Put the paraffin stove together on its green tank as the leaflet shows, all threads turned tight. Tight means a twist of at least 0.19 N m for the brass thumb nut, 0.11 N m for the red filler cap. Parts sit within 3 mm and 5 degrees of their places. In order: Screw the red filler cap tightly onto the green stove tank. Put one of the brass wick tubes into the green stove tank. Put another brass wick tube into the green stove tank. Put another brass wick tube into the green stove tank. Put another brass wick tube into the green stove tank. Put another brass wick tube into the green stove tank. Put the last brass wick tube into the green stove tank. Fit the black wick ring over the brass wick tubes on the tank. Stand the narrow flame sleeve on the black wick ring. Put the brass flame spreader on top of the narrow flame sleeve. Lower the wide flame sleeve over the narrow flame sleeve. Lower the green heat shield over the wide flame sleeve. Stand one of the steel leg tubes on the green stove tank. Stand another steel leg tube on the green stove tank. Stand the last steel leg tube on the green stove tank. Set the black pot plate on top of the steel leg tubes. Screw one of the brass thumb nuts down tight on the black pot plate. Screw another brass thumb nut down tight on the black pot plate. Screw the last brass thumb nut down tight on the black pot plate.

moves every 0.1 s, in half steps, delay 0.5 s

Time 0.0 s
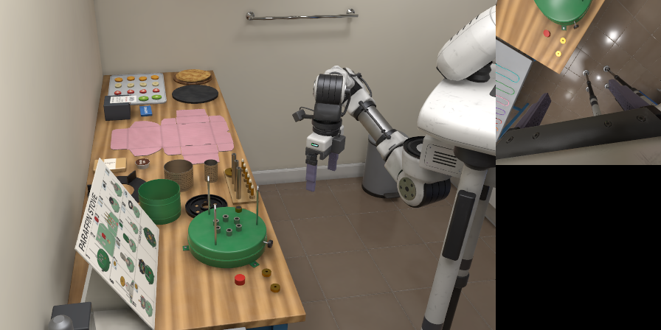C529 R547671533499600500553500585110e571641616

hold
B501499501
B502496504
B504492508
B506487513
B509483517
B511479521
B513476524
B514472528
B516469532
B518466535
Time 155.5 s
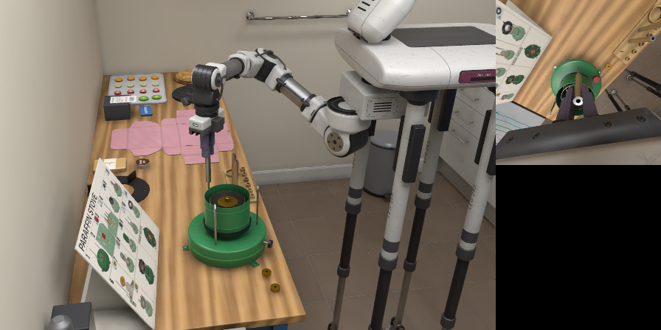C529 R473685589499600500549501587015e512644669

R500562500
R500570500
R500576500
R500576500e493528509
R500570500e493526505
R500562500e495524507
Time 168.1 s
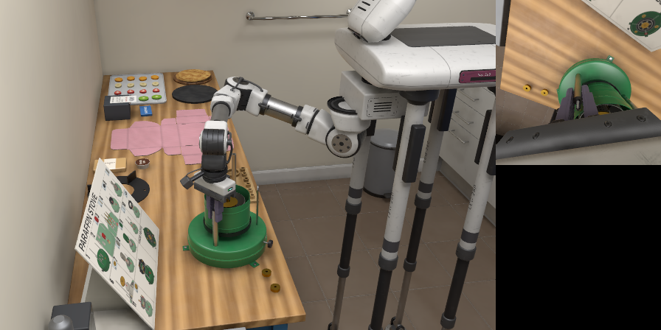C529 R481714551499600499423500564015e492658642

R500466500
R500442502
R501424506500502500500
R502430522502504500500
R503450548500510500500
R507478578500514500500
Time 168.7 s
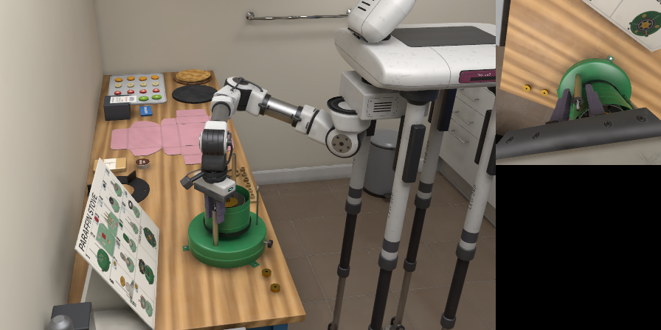C529 R481714551500600499423500564028e492658642

R508502602500518500500e543496594
R511518613500520500500
R512524619500522500500
R510524620500522500500
R510522620502522498500
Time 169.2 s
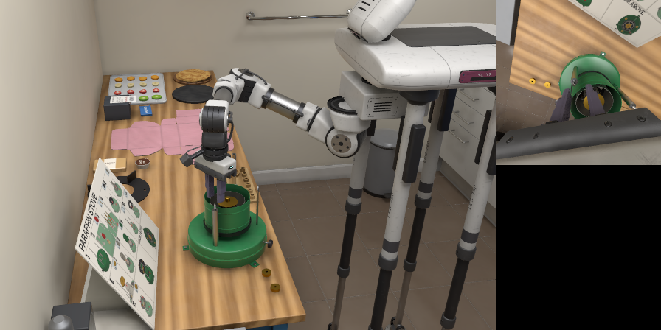C529 R481699555499600499425500567028e495651645

R510522620502522498500
R512522619502522500500
R512524619500522500500
R510522620500522500500e597522574
R510522620502522498500
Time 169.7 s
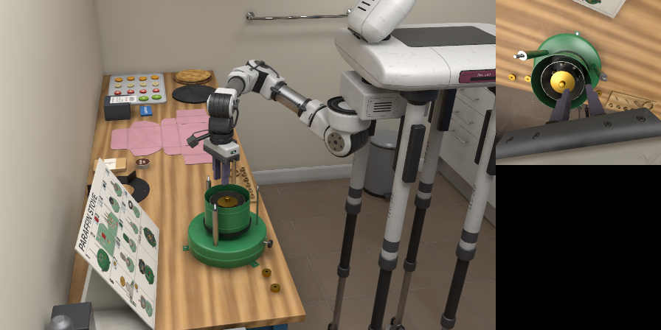C529 R483702583498600499438500578028e509653671

R510522620502522500500
R512524619502522500500
R512524619500522500500
R509522616500522500500
R508520610500520500500
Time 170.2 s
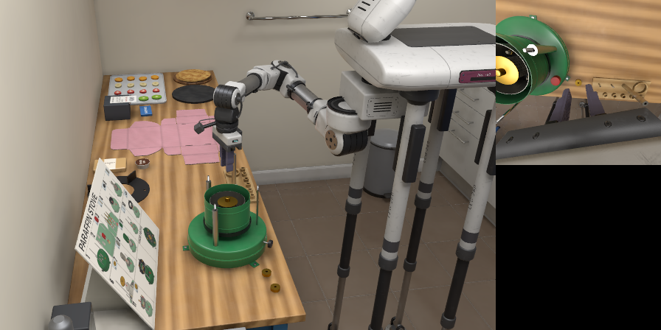C529 R485708613499600499454500589028e530660692

R508516592502516500500
R506512568502512500500
R502508538502508500500
R502504516
R500500504
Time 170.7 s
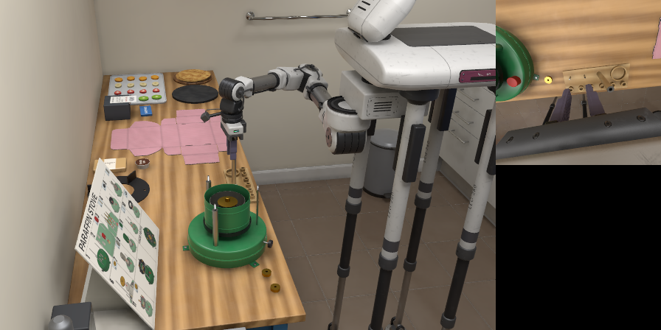C529 R488714646499600499474500597028e559669705

hold
hold
R498526498
R498552500
R500560500
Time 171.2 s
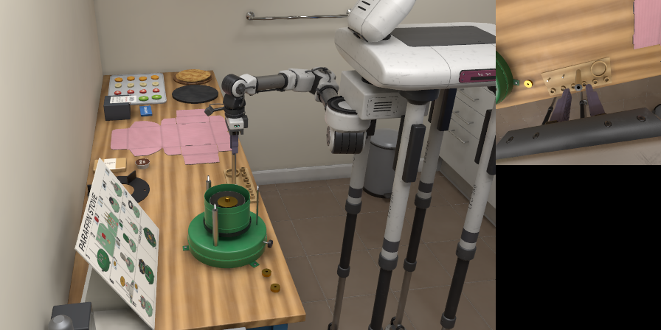C529 R489716658499600500481500598028e566670706

R500546500
R500526500
hold
R500502500
hold
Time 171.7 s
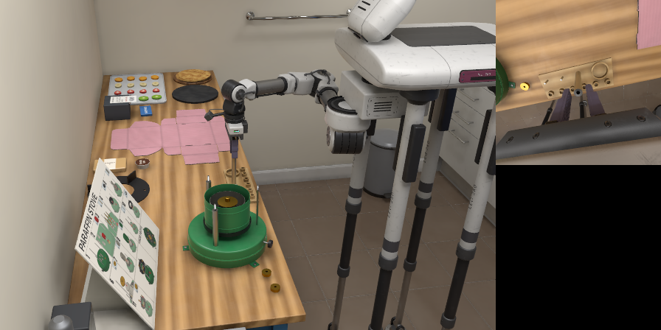C529 R489722658499600500481500598028e565673706

hold
R500500500500500500472
hold
hold
hold
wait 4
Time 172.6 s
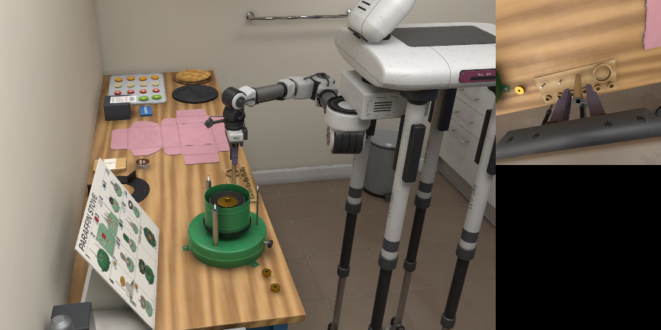C529 R489727658499600500481500598028e566676707

R500488500
R500470500
R501448494
R504434483
R510430463
R515432436
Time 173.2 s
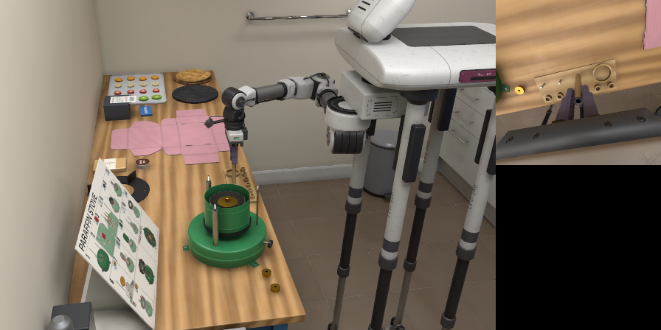C529 R489727658499600500481500598016e566676707

R521436415
R522440407e456448481
R523446405e453446477
R523448403e451446473
R525450403e446450470
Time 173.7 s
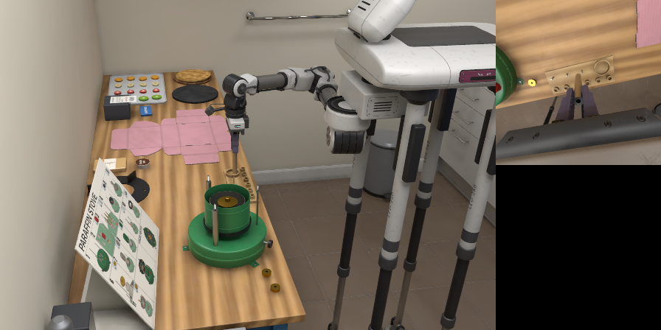C529 R490711651499600500481499598016e563667705

R523450403e444446464
R523450401e443442458
R523452401e444440450
R525452401e432460447
R525452401e423472444
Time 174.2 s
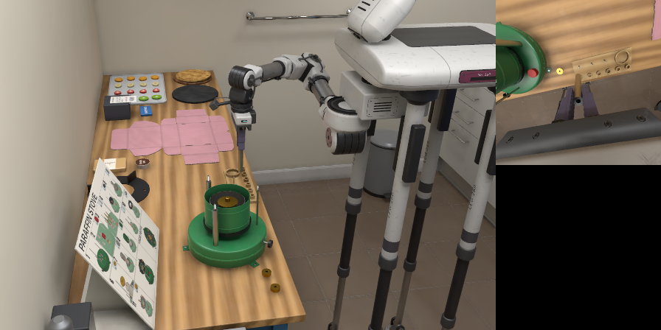C529 R497698627499600501481499598016e550654699

R523452401e414482437
R523452403e413486429
R524452407e415494425
R520456413498500500500e433484425
R516464428e450482435
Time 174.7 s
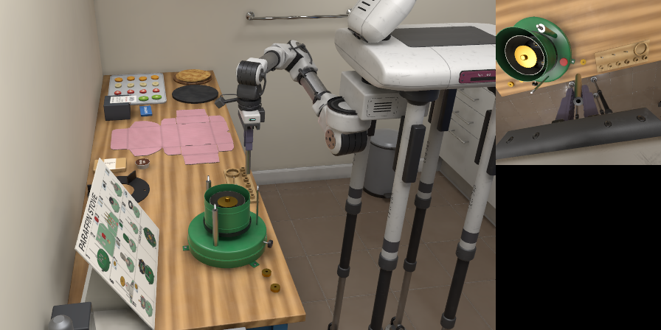C529 R502687605499600501481499598016e538643690

R512474448e460496450
R507486471e468510467
R503496488
hold
hold
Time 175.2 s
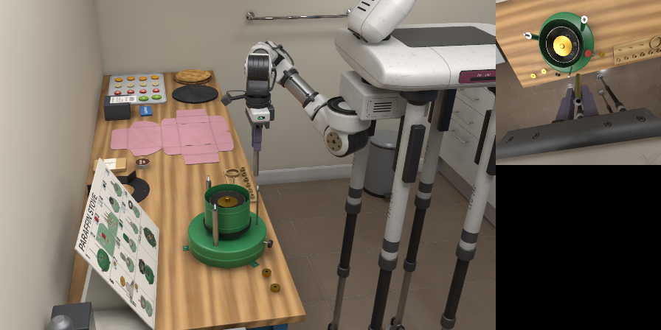C529 R509674580499600500481500598016e516637669

hold
R500516502
R500532502
R500538502
R500532500
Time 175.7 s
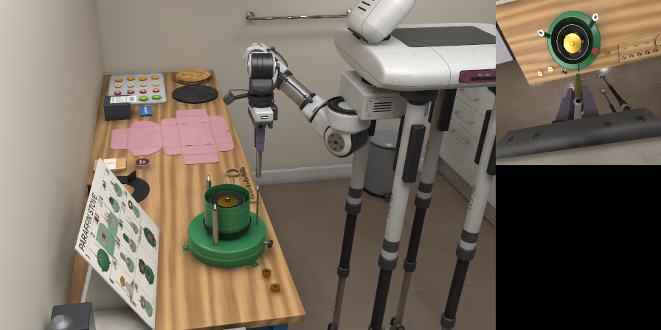C529 R510673576499600499481500598016e512638664

R500524500
R500518500
hold
hold
R500500500
